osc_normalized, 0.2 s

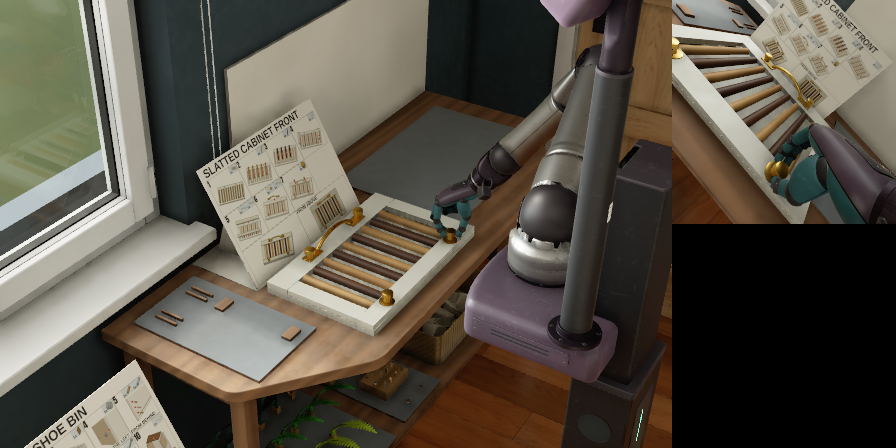R 422 -321 57, 0 0 -100, 96 28 0, 18, tips 15 27 124, 24 60 125, 7 61 126, -10 41 57, -21 41 52. Base. Camera -480 1453 1382, 47 -69 -55, -83 -56 -1

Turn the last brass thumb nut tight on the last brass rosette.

[0.002, -0.002, -0.001, 0.011, -0.002, -0.669, 0.93, 0.004, 0.020, -0.008, -0.002, -0.008, -0.006, -0.004, -0.007, -0.005, -0.003, 0.005, -0.006, 0.000, 0.000, 0.000, 0.000, 0.000, 0.000]
